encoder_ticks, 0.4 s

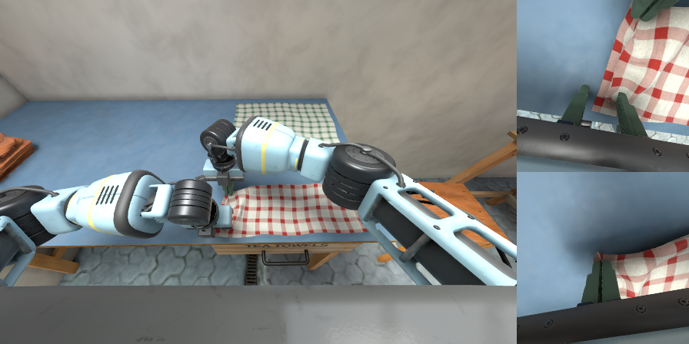R joints 102 -8 -89 59 -97 88 67, 492 97 818, -14 0 -99, 0 -100 0, 2. L joints 89 37 -85 129 56 -92 90, 377 116 815, 17 -3 -98, 1 -100 3, 40. Torso joints 406. Base. Head 0 52. Camera 189 0 1305, 62 0 -78, 0 -100 0
3207,1955,1040,2718,948,3054,2810,2,3063,2473,1078,3521,2680,996,3076,40,406,0,0,2048,2047,2636

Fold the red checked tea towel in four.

3204,1955,1038,2717,946,3051,2809,0,3059,2476,1079,3520,2677,1003,3073,40,406,0,0,2048,2046,2635
